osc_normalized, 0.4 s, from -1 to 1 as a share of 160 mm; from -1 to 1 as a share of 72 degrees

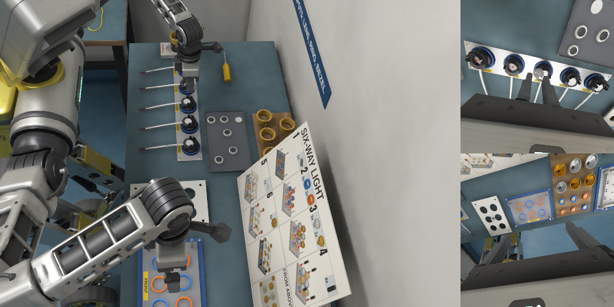R 301 -390 311, 0 0 -100, 0 -100 0, 110. L 370 238 86, 1 -1 -100, -1 -100 1, 20. Base. Camera 318 -680 1081, 12 55 -83, 99 -11 7

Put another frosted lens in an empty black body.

[0.000, 0.000, 0.000, 0.000, 0.000, 0.000, -1.00, -0.148, 0.338, -0.135, 0.000, 0.000, 0.000, 0.67, 0.000, 0.000, 0.000]
